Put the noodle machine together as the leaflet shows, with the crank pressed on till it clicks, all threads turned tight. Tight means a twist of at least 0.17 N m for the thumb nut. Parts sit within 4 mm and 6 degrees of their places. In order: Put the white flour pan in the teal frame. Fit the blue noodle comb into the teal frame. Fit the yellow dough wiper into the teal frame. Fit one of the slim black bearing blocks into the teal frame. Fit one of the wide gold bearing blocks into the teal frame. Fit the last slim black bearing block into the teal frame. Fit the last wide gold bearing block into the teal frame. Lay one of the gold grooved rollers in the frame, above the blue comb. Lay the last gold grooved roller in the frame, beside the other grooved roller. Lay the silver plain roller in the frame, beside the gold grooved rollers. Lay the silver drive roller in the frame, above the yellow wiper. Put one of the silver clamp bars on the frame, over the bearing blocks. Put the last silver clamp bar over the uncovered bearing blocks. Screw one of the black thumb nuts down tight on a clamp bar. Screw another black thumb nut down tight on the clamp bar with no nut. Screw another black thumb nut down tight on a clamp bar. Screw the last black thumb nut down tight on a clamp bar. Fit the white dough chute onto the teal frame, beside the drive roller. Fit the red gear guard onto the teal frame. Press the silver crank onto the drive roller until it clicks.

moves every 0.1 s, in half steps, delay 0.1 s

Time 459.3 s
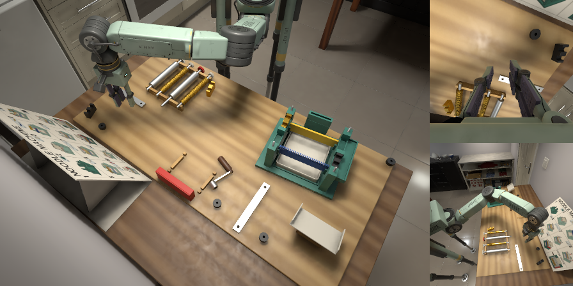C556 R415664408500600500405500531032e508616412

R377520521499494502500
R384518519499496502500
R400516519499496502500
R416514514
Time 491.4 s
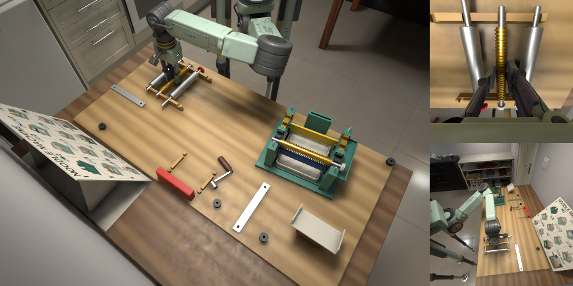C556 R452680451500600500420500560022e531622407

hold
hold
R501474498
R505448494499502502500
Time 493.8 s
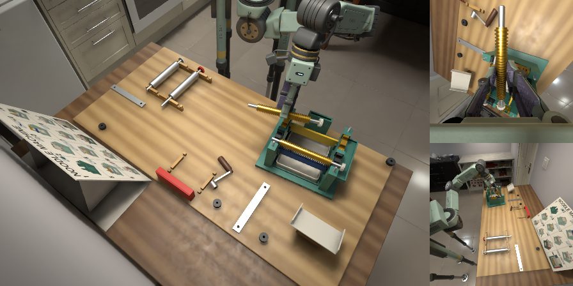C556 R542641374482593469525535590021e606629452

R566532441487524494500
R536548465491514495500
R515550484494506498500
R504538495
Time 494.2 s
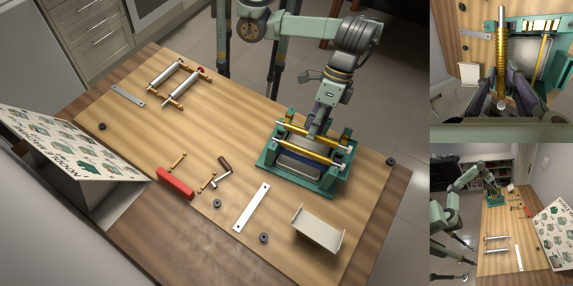C556 R558648361480591463543542580021e608637453

R499520502
hold
R497498500
hold
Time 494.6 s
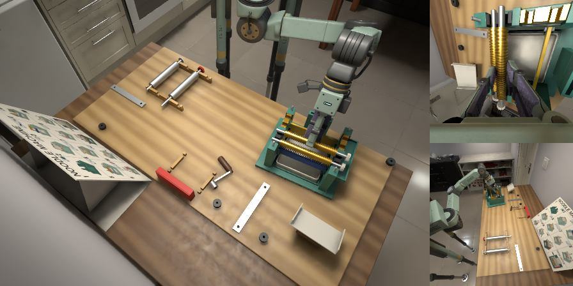C556 R558654361480590462543543579021e609641454

hold
hold
hold
R500502503485500509500
R502508504472500516500
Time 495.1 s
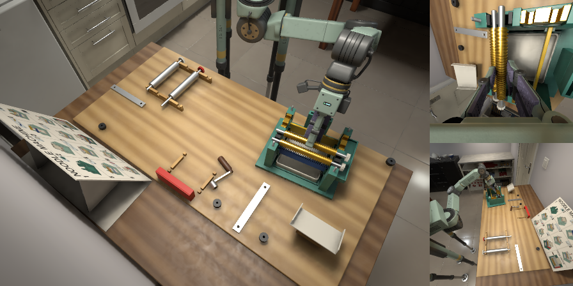C556 R558654361479590462543543579021e609641454

R503512505468500518500
R502514504472500516500
R500514503482500509500
R500514503
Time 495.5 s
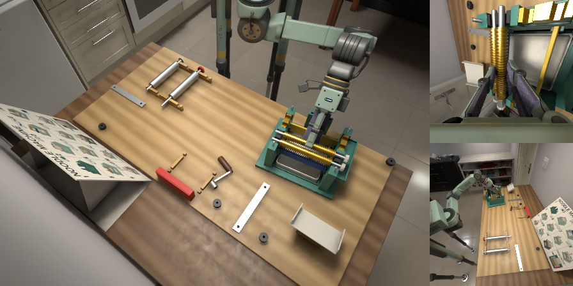C556 R558657361470577444537563568021e614656463

hold
R500502500
hold
R500500500500500500500
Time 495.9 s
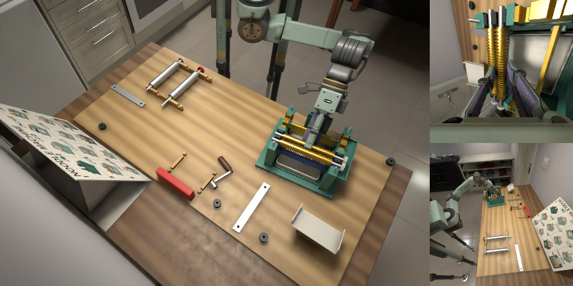C556 R558659361469575442536566566021e614659465

R500502500500500500510
R500502500500500500504
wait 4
R500500500
hold
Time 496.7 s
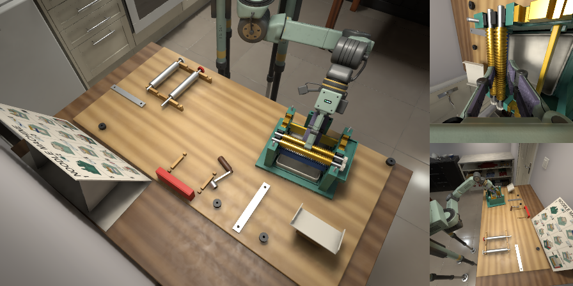C556 R558659361469575442536566566026e614659465

hold
R500498500501500498500
R503490503515500491500
R503480505528500484500
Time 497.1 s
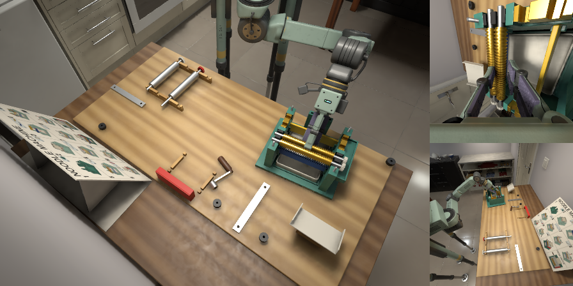C556 R558659362469576443536565567026e614658465

R502468507536500481500
R500458510536500481514
R480450522527494489500
R456450539514486499500
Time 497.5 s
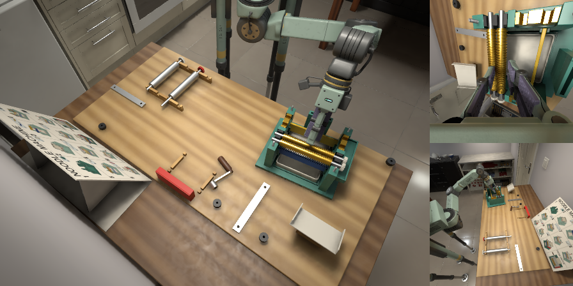C556 R559652363480591463543542580027e610640455

R433460557510478503500
R416474568512472504500
R407490574513468506500
R404504577513468506500
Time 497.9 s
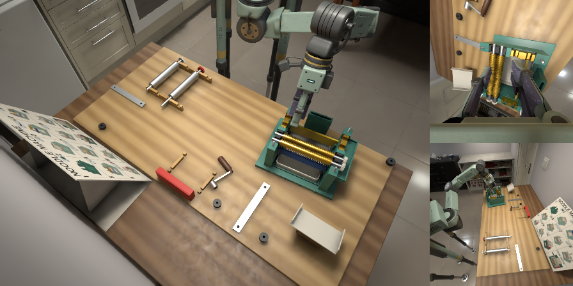C556 R545644375484594470530533589040e606629454

R403516578513468506500
R403524578513468506500
R404526577513468506500
R407526576513468506500
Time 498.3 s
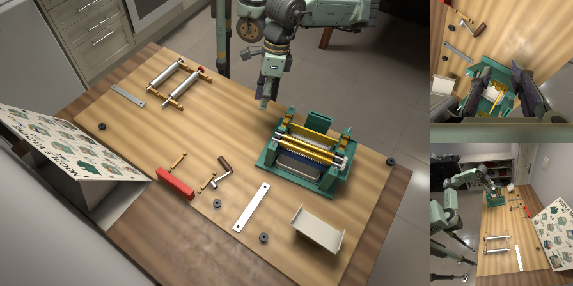C556 R524646391488596476506525597040e602620452

R403528578512468504500e459480452
R404528577512468504500e451504427
R404526577512468504500e440498425
R404526577513468503500e428494424
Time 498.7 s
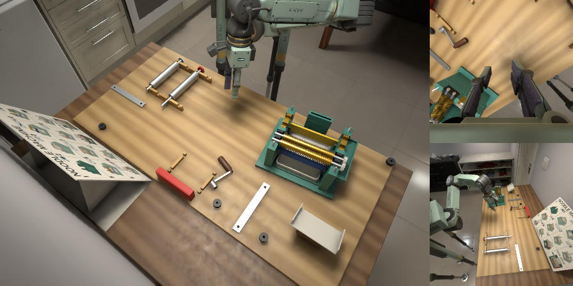C556 R503652408491598481481517597040e593614443

R403526578512468502500e412496418
R404526577512466502500e400504416
R403526578512466502500e388508419
R404526577512468502500e377510429
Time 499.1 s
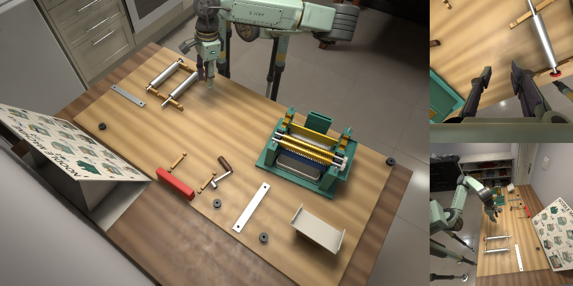C556 R482657425494599488457509590040e575613425

R404524577510468500500e370512438
R404524577510466500500e366510453
R405524575510466500500e364516464
R411524572508468499500e371514478
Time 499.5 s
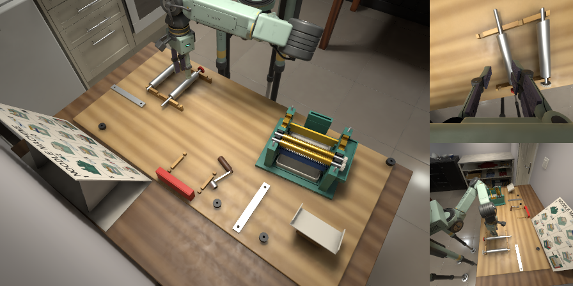C556 R464662440497600493439504579040e546614412

R421522562508472499500e385522486
R436518551506478499500e408522492
R458516533504486501500
R476516519502492501500
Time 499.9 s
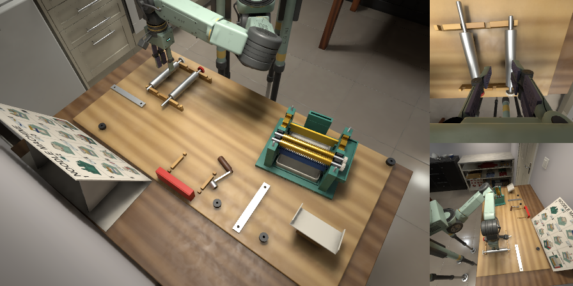C556 R445667456500600499422501563040e521618409

R488510508502496501500
R496504502
hold
hold
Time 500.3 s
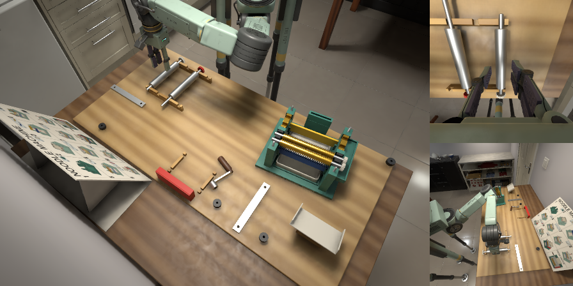C556 R442670458500600500420500559040e517618409

hold
R501526498
R501550498
R501550498
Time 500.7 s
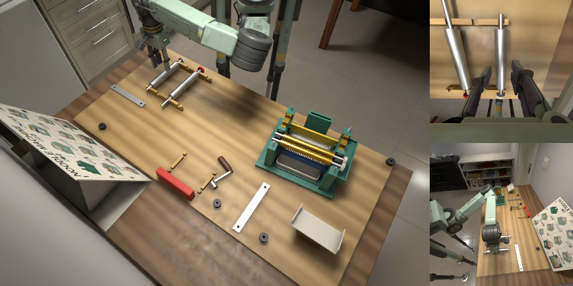C556 R442672458500600500420500560040e517619409

R500536500
R502518501
hold
R500500500
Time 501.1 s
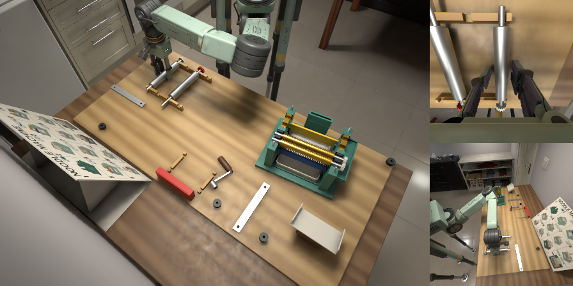C556 R442680458500600500420500560040e517622408

R500500500500500500460
hold
hold
hold
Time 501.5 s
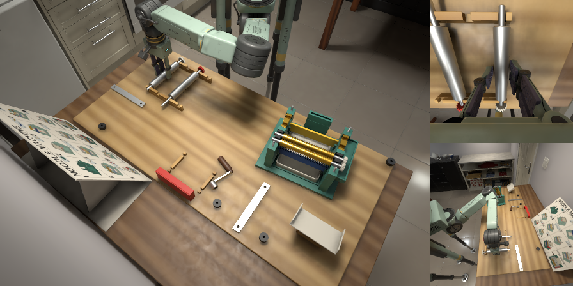C556 R442680458500600500420500560029e517622408

hold
hold
hold
hold
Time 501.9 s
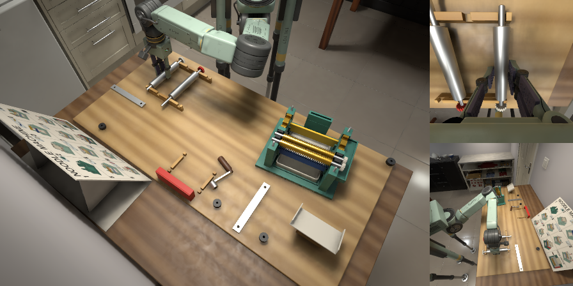C556 R442680458500600500420500560027e517622408

R503474497500502500500
R509450492500504500500
R538436472497514500500e548492498
R568436452496522502500e580506493
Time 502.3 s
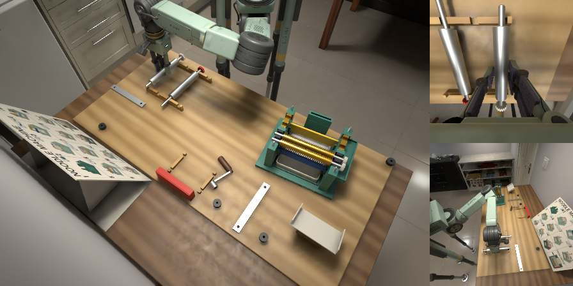C556 R444673457500600500421500562027e519620408

R586446436493528502500e604518492
R595456428493532502500e618522501
R598462427493534499500e633506518
R602460425493534499500e641486539
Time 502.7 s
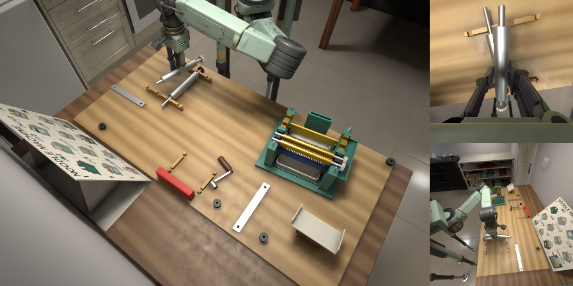C556 R462662443497600496437501577027e540623407

R601460427492534501500e635490550
R602460425490534500500e625496558
R599462426491534498500e620486574
R599462426491534498500e610482584
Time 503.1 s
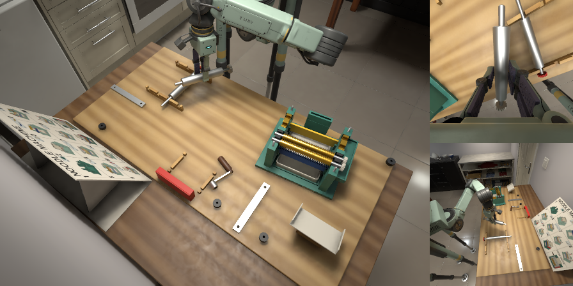C556 R484654427494599491459506591027e569623417

R599460426491532498500e597488584
R599460426491532498500e582490582
R597460425491534498500e567498573
R599462426490534497500e555498568
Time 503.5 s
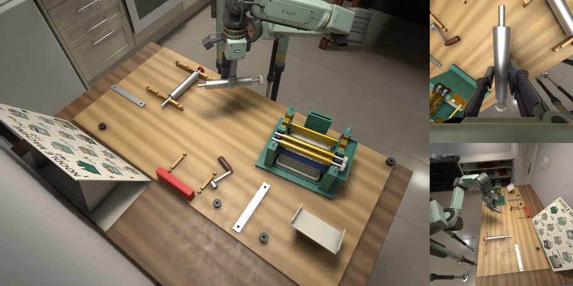C556 R506646411492599487483512598027e591620435

R600466424490532497500e547496566
R603472424490534497500e539496563
R603486421488534496500e534508551
R603498421488534496500e528512541
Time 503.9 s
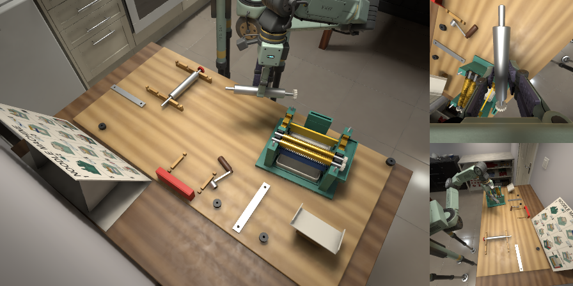C556 R525641397490598483505518598027e601620449

R604502420488534496500e523514535
R604502422488532496500e517524517
R600504424487532494500e512520510
R591510429488530496500e508506512
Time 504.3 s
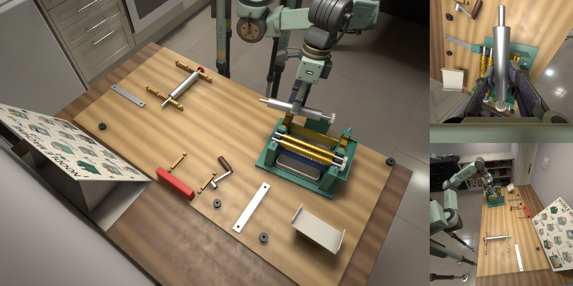C556 R550641378487596477533526591027e606624455

R566532451491520495500e511516512
R534554474494510498500e514532509
R512554489
R501538496
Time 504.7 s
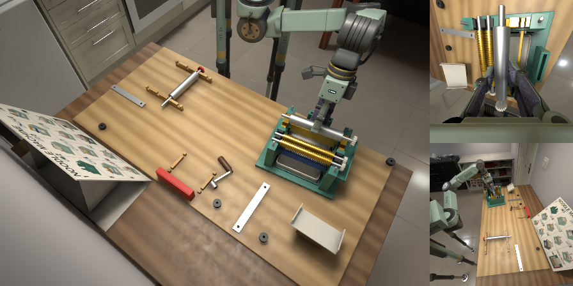C556 R562650369485595474546530584027e608629457

R500518500
hold
hold
hold
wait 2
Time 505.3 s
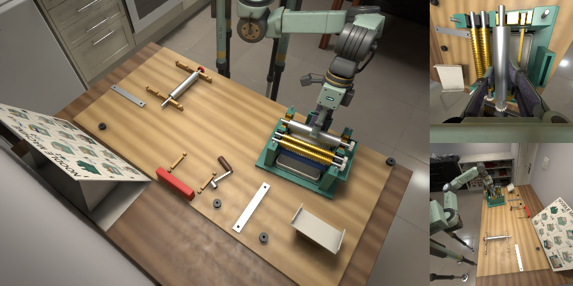C556 R562654369486595474546530584027e609632458

hold
R499502502489500504500
R500506503480500509500
R502508504477500512500
R502510504481500510500
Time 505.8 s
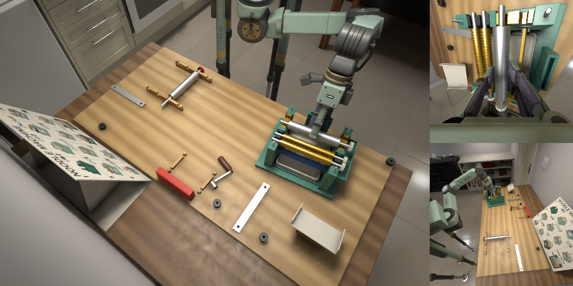C556 R562655369482592465544540581027e612636461

R500514503489500507500
R499514502
R500508500
hold
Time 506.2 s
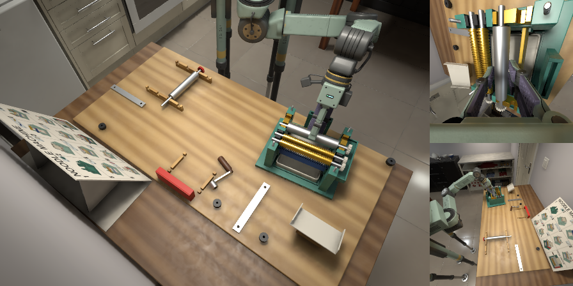C556 R562658369478588459542547578027e614643466

hold
R500500500500500500510
R500500500500500500505
hold
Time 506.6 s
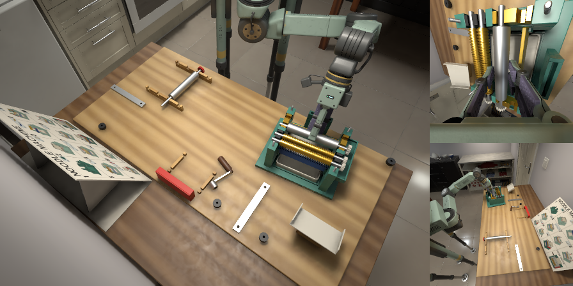C556 R562658369477588459542547578031e614643466

hold
hold
hold
R502492504509500495500
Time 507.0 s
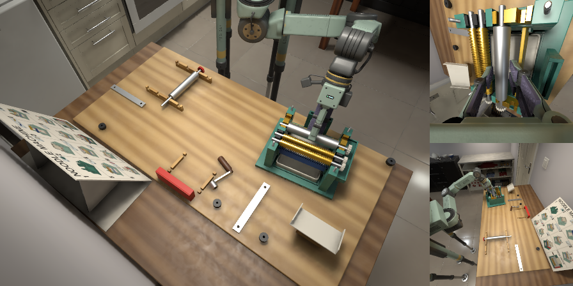C556 R562658369478588459542547578033e614643466

R503480505519500490500
R502468504524500486500
R498458506525498485507
R481452518519492492500
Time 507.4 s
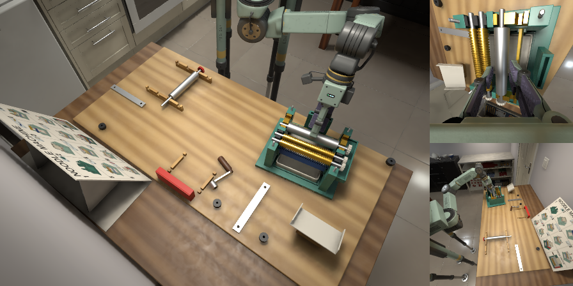C556 R563653370485595472545532583033e611635461

R458452533511484499500
R430464551509472502500
R407480566509464505500
R399498573511460506500
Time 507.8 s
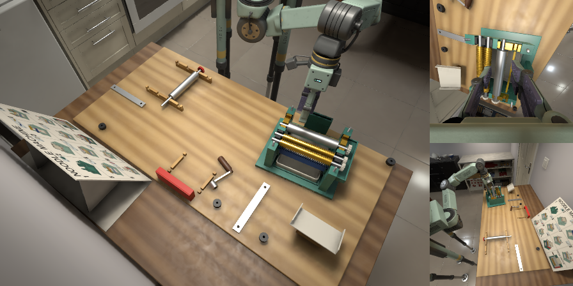C556 R551644379490597479531523592040e607623458

R398510575512460504500
R398522572512460504500
R397530573512460504500e480484474
R401532571511460506500e478506451
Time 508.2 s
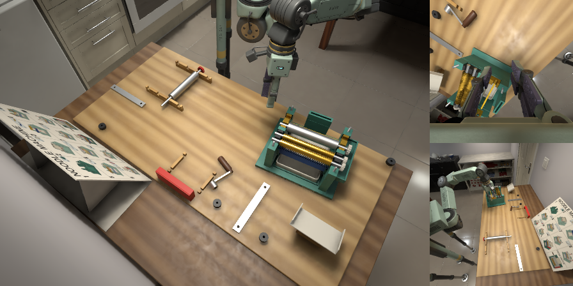C556 R529647395493598484501516599040e602614458

R401532571511460506500e470502445
R401532571510460503500e461498437
R399532573509460502500e448502424
R397532573509460502500e436508414
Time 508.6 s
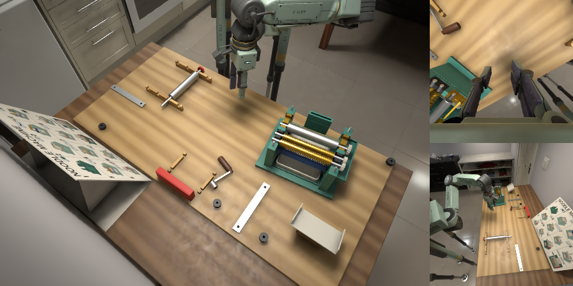C556 R508654410495599489471509595040e596613447

R401532571510460503500e426510414
R399532573509458502500e412504415
R398530572510458500500e395514410
R402530570508460499500e389522415
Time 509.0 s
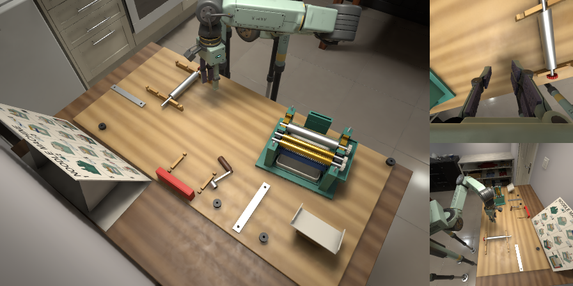C556 R486661426498600494443504582040e579613429

R407530566507462501500e386514434
R418526560507466501500e397504455
R432522548506472499500e412512465
R454520532504482501500e439514476
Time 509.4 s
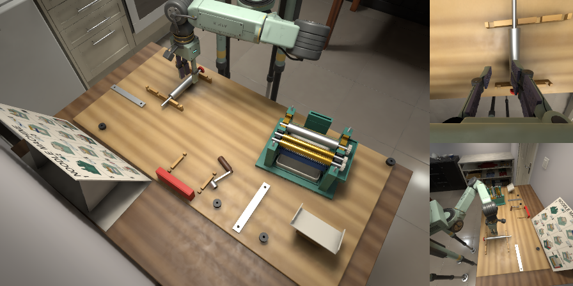C556 R467667440500600499424501565040e555615414

R473518517502490501500e468506489
R488510508
R497502503502498501500
hold
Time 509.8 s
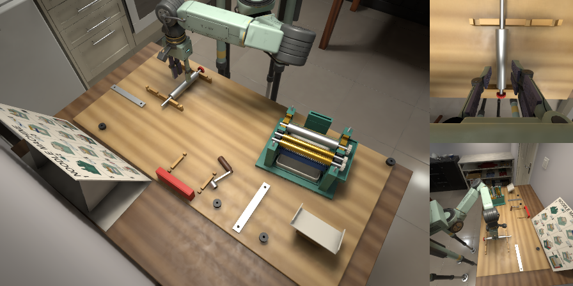C556 R462670443501600500419501559040e546616411

hold
hold
R500528500
R500552500
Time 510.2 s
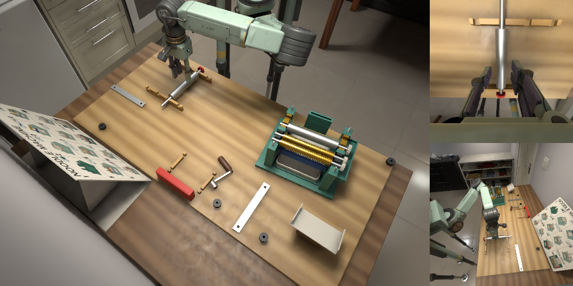C556 R462670443500600500419500559040e546617411

R499550502
R499534502
R502518501
hold
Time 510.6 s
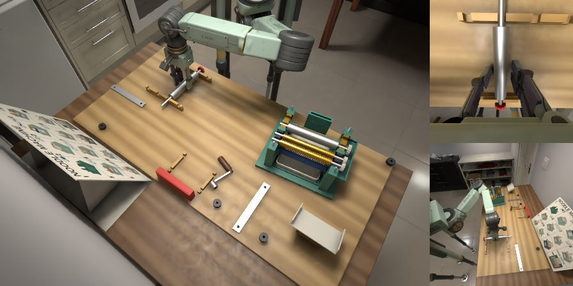C556 R462680444500600500419500559040e546620410

hold
R498500499499500502461
hold
R500500500
